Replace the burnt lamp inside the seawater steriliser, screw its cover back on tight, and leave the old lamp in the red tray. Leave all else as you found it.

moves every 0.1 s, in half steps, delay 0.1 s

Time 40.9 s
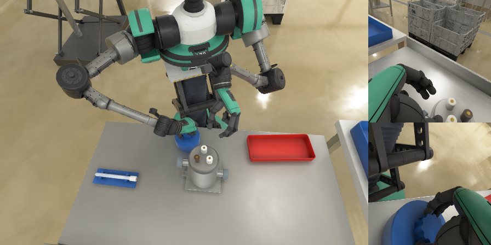C556 R488700363500600499577500564046t515516624i524576625m506578625r490542556l478541551e401614368 L518645334456574450425500566034t515478624i524428625m507428625r490460566l478461560e581662401

Rt500497500l500499503
Rr500500503l501498505
Rr500501504
Rr500500504l501499503
Rl500500502
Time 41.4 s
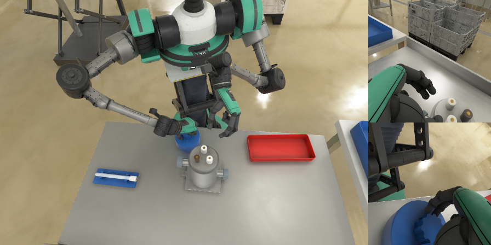C556 R488700363500600500577500564054t514512624i524581625m506581625r490540563l479539558e401614368 L518645334456574450425500566034t515478624i524428625m507428625r490460566l478461560e581662401

Rr500500502
hold
hold
R498472501
R497444499500496500500t501503500i500497500m500497500
R490428492499484498500t501505500i500495500m501495500
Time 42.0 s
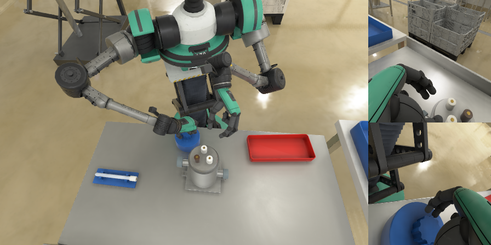C556 R488696363501600499577500564054t514512624i524581625m506581625r490540566l478539560e400614369 L518645333456574450425500566034t515478624i524428625m507428625r490460566l478461560e581662401

R481430486497468499500t500505500
R473452477495450496500t500505500i500496500m500495500
R467476472496436493500t500504500i500496500m500495500
R465488468497430492500t500504500
R465492468497430492500i500499501
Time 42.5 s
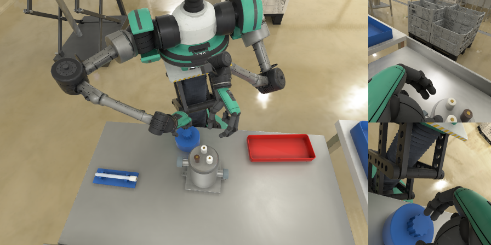C556 R481683357506600497545500589040t515519624i524574625m506573625r490540566l478539560e399610370 L518645334456574450425500566034t515478624i524428625m507428625r490460566l478461560e581662401

R463492469498430494500t501513498i499495499m500494498r500500498l501500498e526490478
R462490468500430493500t500501500i500500501m500499500r500499500l501500500e529486478
R463490467500430493500i501500500m500501500r500500501e526492481
R463492467500430493500i501502501r500500501l500500501e522498483
R463494467503430493500e521500484
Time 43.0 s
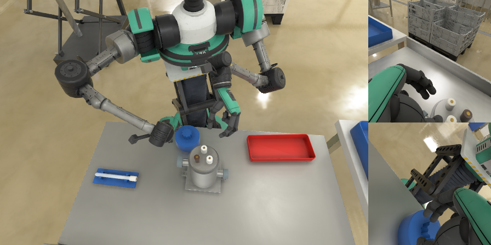C556 R472681349515599503482500598034t515523624i524572626m507571625r490540566l479539559e405608365 L518645334456574450425500566034t515478624i524428625m507428625r490460566l478461560e581661402

R465492466504430492500e522492486
R466494467504430492500
R466496467506430494500
R466500467507430496500
R468504466507430496500 L498502497500502500500t500499500i500501500m500501500
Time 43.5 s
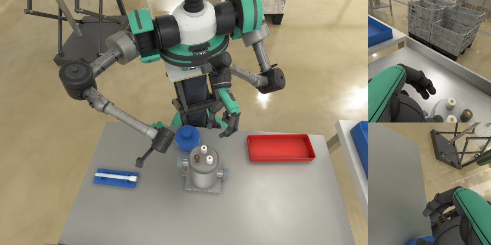C556 R462679341516597518426500568036t515521624i524572626m507572625r490540566l479539560e410608362 L518645334456574450425500566034t515478624i524428625m507428625r490460566l478461560e581662401

R468508466508430497500 L485506484506508494500
R467510469506430498500e509492496 L468512471509514489500e493472471
R467512469506430498500 L457516461513520487500e500452460
R469514468509430499500 L455520458514520486500e503440457
R470518469508430502500 L454518459512522485500e498434458
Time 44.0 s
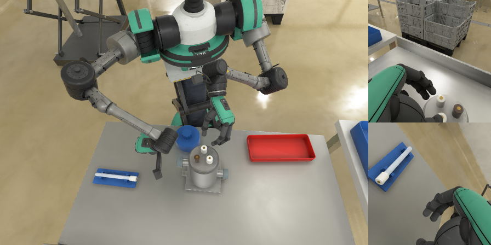C556 R453681333504595531401500510036t515521624i524572626m507572625r490540566l479539560e412606360 L511649327457581461432500574032t515477624i524429625m507429625r490460566l478461560e580656396

R471520471508430502500 L455518461512522485500e487446463
R471520471507428503500 L458516463512520485500e474464472
R470518472508428504500 L465514468508516487500e470476479
R471518474506430506500 L479508483504510492500
R471520474506430506500 L494502494
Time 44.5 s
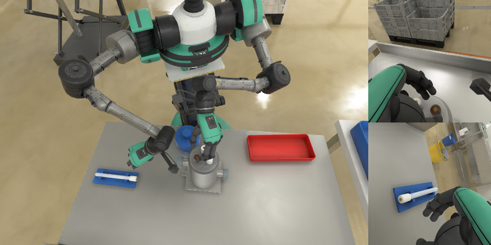C556 R444685325479592534415500448036t515521624i524572626m507572625r490540566l479539560e410606362 L500654318463590476446500584032t515477624i524429625m507429625r490460566l478461560e575644387

R472518473506430506500
R473518474504430507500e456516532
R472520476503430508500e446532541
R471518478503434508500e442542550
R476514482500446507500
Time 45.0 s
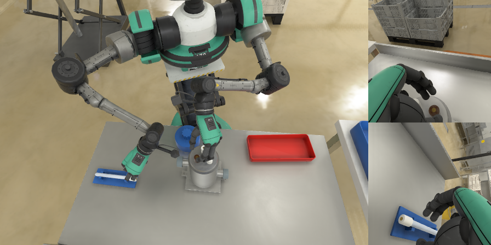C556 R436690317456588518462501407036t515521624i524572626m507572625r490540566l479539560e400609369 L500654318463590477446500584032t515477624i524429625m507429625r490460566l478461560e575644386

R480508487499460506500
R489508495499476503500
hold
R500502500
L500500500
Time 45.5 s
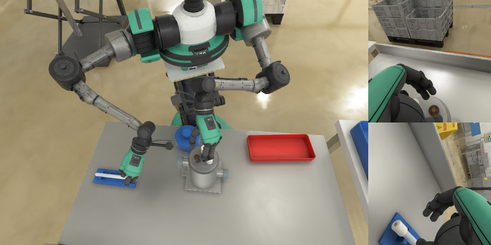C556 R432692314450586507486500401036t515521624i524572626m507572625r490540566l479539560e393613376 L500654318463590476446500584032t515477624i524429625m507429625r490460566l478461560e575643387

R499504503 L500502500
R498520501 L502512499
R496540501 L504526495
R496548501 L504532495
R496546501 L503530498t500497500i500502500m500503500
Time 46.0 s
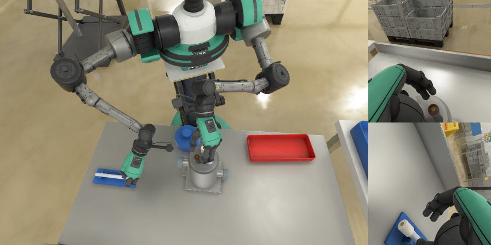C556 R431698315450586507486500401036t515521624i524572626m507572625r490540566l479539560e394614375 L501657317463590476446500584032t515477624i524429625m507429625r490460566l478461560e575644388

R496538501 L500526500t500492500i500507500m500508500
R497534502t500503500i500495499m500498500e506518494 L500524500t500489500i500511500m500511500
R497532502t500509500i500490499m500492500e503520498 L500516500t500495499i500502500m499502499l501500499
R496530501t500512500i500487500m500488500 Lt501482494i499507497m499508496r500500498l501500498
R497516499t500508500i500493500m500492500 Lt503468486i498513495m499514493r500500497l501500497
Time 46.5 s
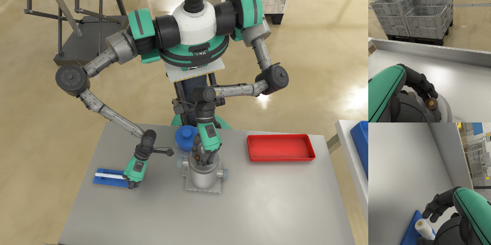C556 R430708315450586507486500401026t515526624i524566625m507568625r490540566l479539560e396618373 L501663317463590476447500584018t515469624i524437625m506436625r490460566l479461560e576648389

Rt501511497i499495498m500495498r500500499l500500499 Lt505461479i497519492m499520490r500500497
Rt503526490i497489495m499491495r500500497l500500497 Lt505462479r500500497l501500497
Rt505539480i496482492m499484491l501500497 Lt504464481i498516494m499520491r500500497
Rt505538480i497480492m499482491r500500497 Lt504464481i498517493r500500497l500500498
Rt506539479i497478491m499480490r500500497l501501498 Lt504463480r500500497l500500498
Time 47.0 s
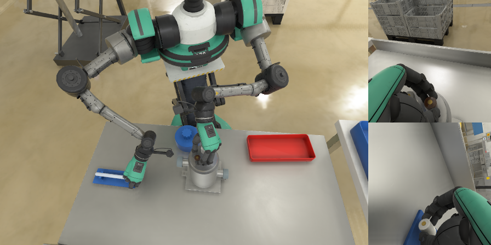C556 R430710315450587507486500401014t515533623i523562625m507563624r490540563l479539557e396619373 L501663317463590476447500585012t516466623i524440624m506437624r490460561l479461555e576648389

Rl501501498 Lt503465482i497515494l500500498
Rt505537480r500500497l500500498 Lt503467484i497514495m499518492r500499497l500499498
Rt504535482i498479492m497482492r500500497l500500498 Lt502469485i498513495m500517493l500499498
Rt504533484i498481493m497483493l500500498 Lt502470486m500516493
Rt503531485i497482493m497484493r500501497l500501498 Lt502471487i498512495m500515493r500499499l500499499
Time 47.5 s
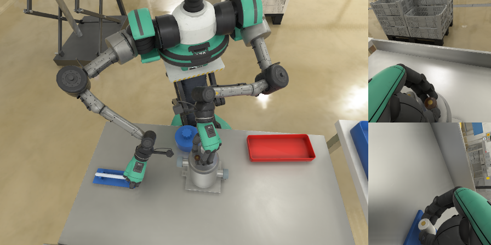C556 R430709315450586507486500401014t515533623i525562625m508563624r490540559l479540554e396619373 L501663317463590476446500584013t516466623i523440624m506438625r490459558l479460552e576648389

Rt503529487i496483494m498485493l500501498 Lt501472488i498511496l500499499
R500488500t503526489i497484494m498486494 L502488499t501474489m500514494r499499499
R500468500501500497500i498485494m499487494r500501499l500501499 L503468501r499499499l500499499
R500440500498500487500t503525490l500501499 L501442502i498510496
R497416502496502476500i498485495r499502499 L501420502r500498499e493462478
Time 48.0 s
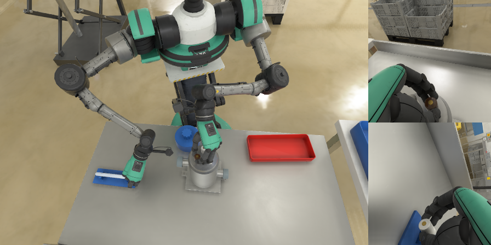C556 R430705315452588507486500401015t515533624i523562625m506563625r490541557l478541551e395618374 L501659317463590477446500584013t516467624i524440624m507438625r490458556l478458551e575647389

R496402501495502467500t503526489 L501404502e498438472
R498396501495500460500t503528488i498484494m499486494 L499390503t500477491i498509497m499512495e505410471
R511394502494502458500 L499384503t500474489i498510496m499513494e509390475
R527398504494504458500 L499386503e511382483
R544404505495506460500 L501388502i498511496m499514494e507380493
